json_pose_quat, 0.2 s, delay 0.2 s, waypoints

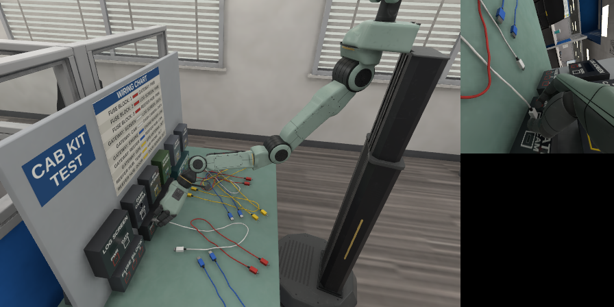R 647 518 55, 55 18 -81, -27 96 3, 16, tips 20 32 149, 20 82 150, 8 51 82, -13 49 75. Base. Camera 146 1074 816, 31 -79 -53, -92 -39 4
{"arm": {"position": [0.647, 0.518, 0.055], "rotation": [0.301, -0.125, 0.944, 0.055], "gripper": 0.016, "thumb": [0.020, 0.032, 0.149], "index": [0.020, 0.082, 0.150], "middle": [0.008, 0.051, 0.082], "ring": [-0.013, 0.049, 0.075]}, "base": [0.000, 0.000, 0.000]}

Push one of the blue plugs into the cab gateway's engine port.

{"arm": {"gripper": 0.015, "thumb": [0.020, 0.032, 0.148], "index": [0.020, 0.081, 0.150], "middle": [0.008, 0.053, 0.086], "ring": [-0.014, 0.048, 0.078]}, "base": [0.000, 0.000, -0.001]}
